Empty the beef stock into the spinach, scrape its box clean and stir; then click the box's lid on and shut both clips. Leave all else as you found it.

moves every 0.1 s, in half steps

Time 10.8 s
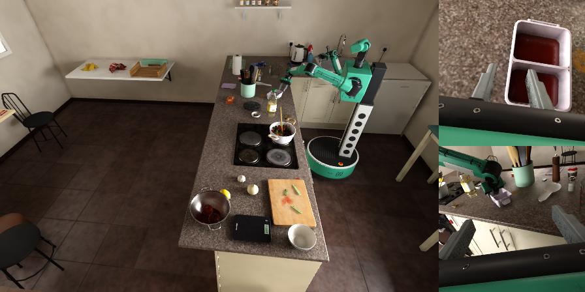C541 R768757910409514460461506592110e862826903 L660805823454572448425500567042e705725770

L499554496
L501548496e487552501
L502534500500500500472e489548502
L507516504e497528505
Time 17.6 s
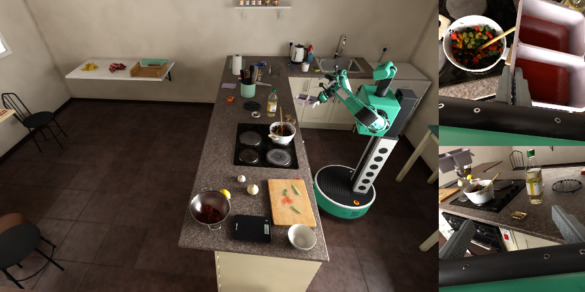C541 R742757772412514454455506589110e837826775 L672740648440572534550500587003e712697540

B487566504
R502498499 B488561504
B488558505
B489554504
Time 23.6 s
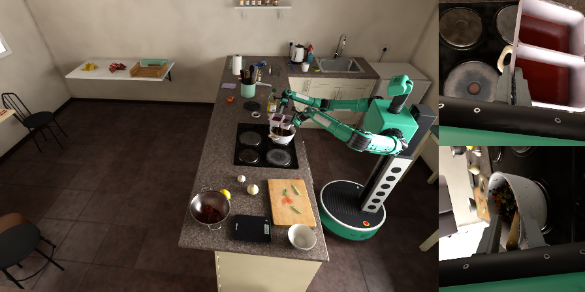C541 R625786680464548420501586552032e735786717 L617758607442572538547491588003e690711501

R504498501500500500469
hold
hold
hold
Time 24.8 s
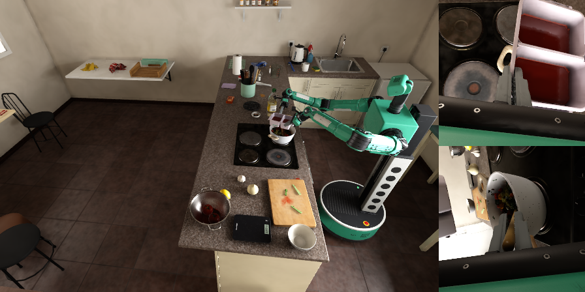C541 R625786680463549421501585553009e735786718 L617758607442572538547491588003e690711501

hold
R517488506498508501500 L499512494488500507500
R530478513498518501500 L497526489476502515500
R540472520496524501500e548530532 L498526491469502519500
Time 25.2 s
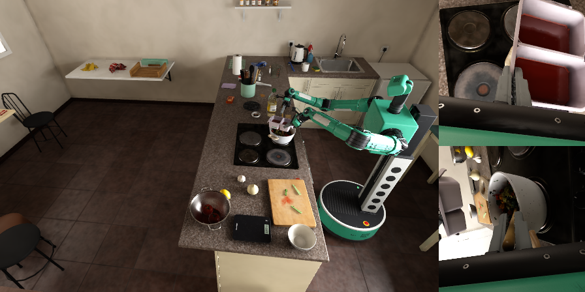C541 R629784682457549424505585553009e739788721 L616762605437572530548505588003e689710504

R540472520498524500500 L501516496469502519500
R541472518498522501500 L504506501469502519500e496474550
R542470520498522501500 L505500505469502517500
R546470521498522501500 L508488510471500518500
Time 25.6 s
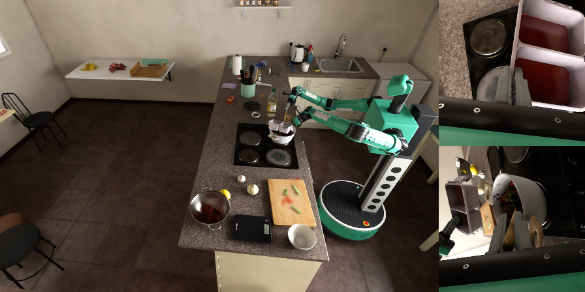C541 R637778686445549432513585550009e750792729 L616764606429569514546531583003e689704512

R548470522498522501500 L510486511471500520500
R548468522500522502500 L511482513469500519500
R546466521500520500500 L513482515469500517500
R544462521498516500500 L514484518469500517500
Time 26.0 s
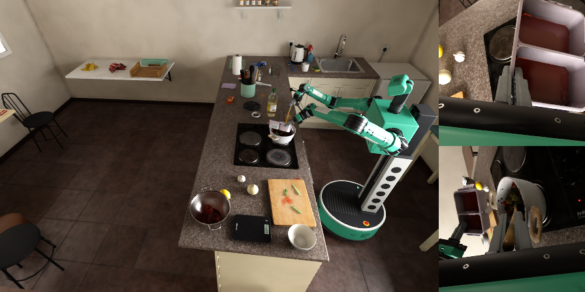C541 R647772691435548441521586547009e761792736 L618761609420560499540555573003e690699524

R542464520496512501500 L516486520469500519500
R538466520493508504500 L515488522469498519500
R535470519488506507500 L517488525469498519500e503496573
R527478517484502508500 L519490525469500517500e497510565
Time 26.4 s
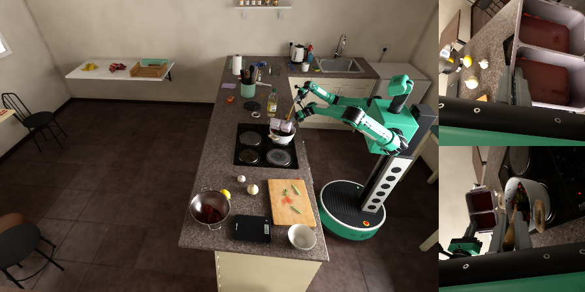C541 R654766696430542443521589540009e770791741 L621759614413547485531576557003e692695538

R522482511481500510500 L519494525469500517500e497512565
R519486507481500510500 L519496525469498517500e503508573
R517488504479500511500 L520496527469498519500e501516572
R517488506479498511500 L524496530469498519500e497526565
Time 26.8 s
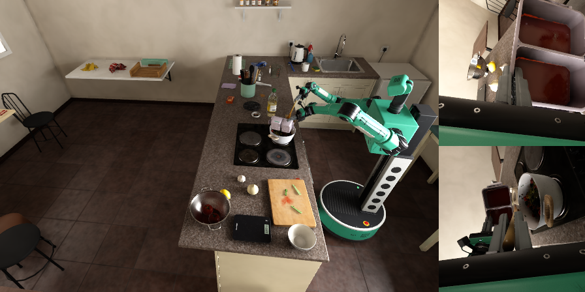C541 R658763698427528437514595526009e776796741 L624759621408531475520590538003e692697552

R516488504479498511500 L522498530469498517500e500526568
R514488501481500510500 L520498529469498517500
R513490497481500510500 L520498529469500517500
R509492496488500507500 L516498518481500512500
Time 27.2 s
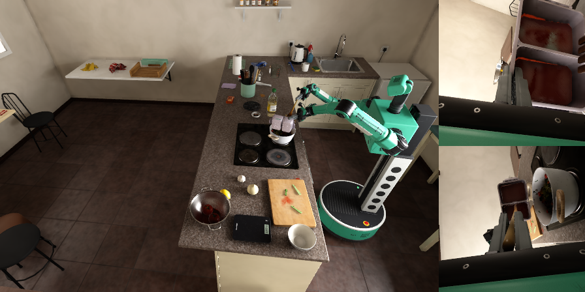C541 R660762699426515435508599515009e779802739 L627759626406516469510598519003e694700566

R505496497
L501496496500500502500
hold
hold
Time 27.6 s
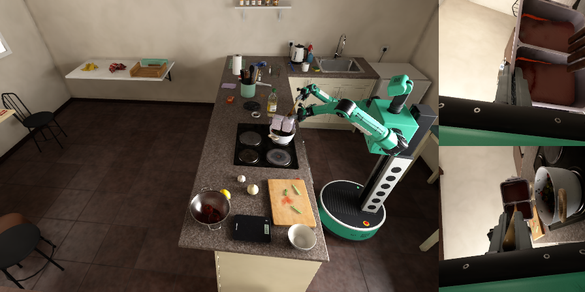C541 R660761699426513434506599513009e780803738 L628760627406513468508598516003e694701568

L504496499
L505496497
L505494495499500504500
hold
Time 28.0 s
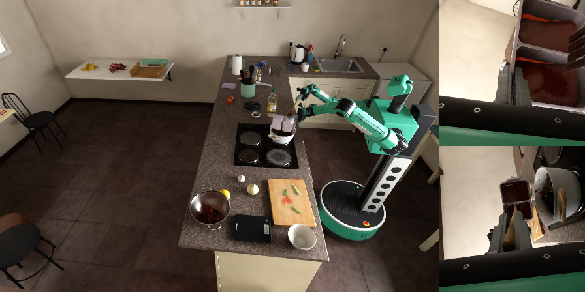C541 R660762699426513434506599513009e780803738 L628759627406512468508598516003e694700568

L503496497500500502500
hold
hold
hold
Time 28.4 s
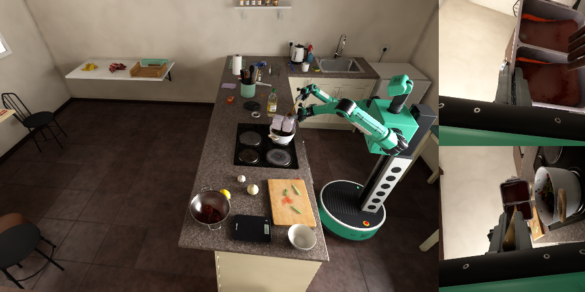C541 R660762699426513434506599513009e780803738 L628759627406513468508598516003e695700568

hold
hold
hold
hold
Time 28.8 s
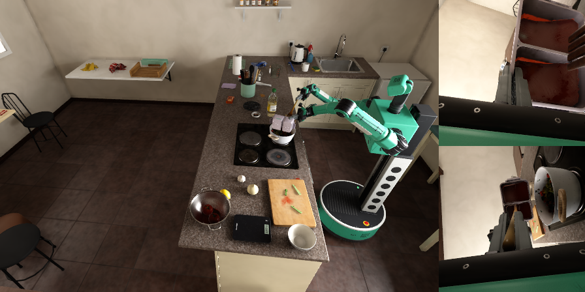C541 R660762699426513434506599513009e780803738 L628759627406513468508598516003e695700568

hold
hold
hold
hold
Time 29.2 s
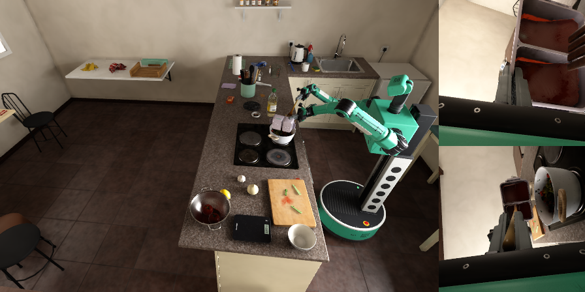C541 R660762699426513434506599513009e780803738 L628759627406513468508598516003e695700568

R464498497493498504500
R424500500486496507500
R403504501484494508500
R406502496486496507500
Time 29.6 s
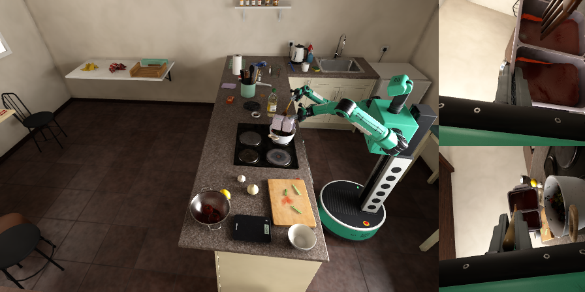C541 R645763700428504431502600504009e768805732 L628760627406513468508598516003e694701568

R431490471490498506500
R456480444e447498465
R471486431e460502470
R475502434e470504472
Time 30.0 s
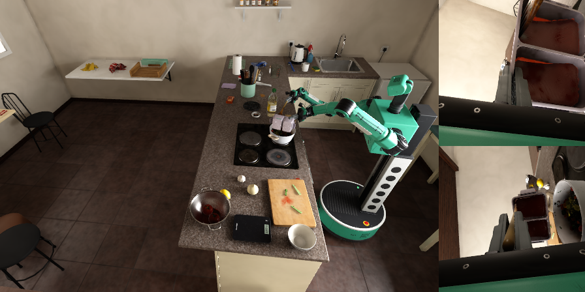C541 R635761691428501430500600502009e756805725 L629759627406512468508598516003e695700568

R485522461500500500500e485514478
R495538486
R504548501502500499500
R506548501
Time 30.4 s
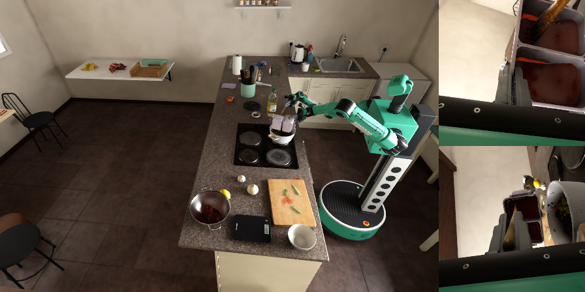C541 R633769687428502431501600502009e756809722 L628759627406513468508598515003e695701568

R506546499504500499500
R505544503
R515526524
R527508550498500500500
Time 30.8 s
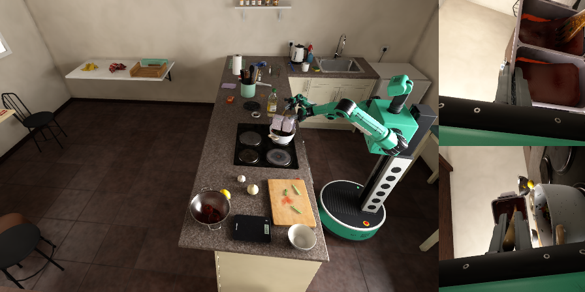C541 R635777690428503430501600504009e760812722 L628759627406513469508598516003e695700568

R536494564496500501500
R533490561495500503500
R516468537
R497444512
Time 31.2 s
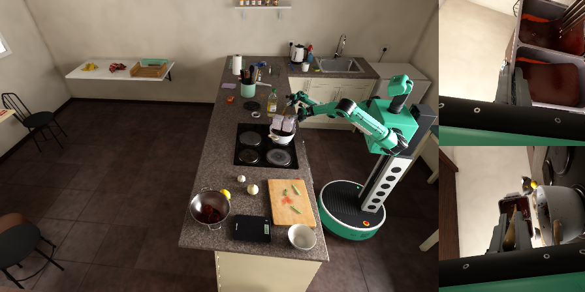C541 R640773701428501430500600501009e764811726 L629759628406512468508598515003e695700568

R486430497e464466504
R483432492e461468499
R474446473
R463466450
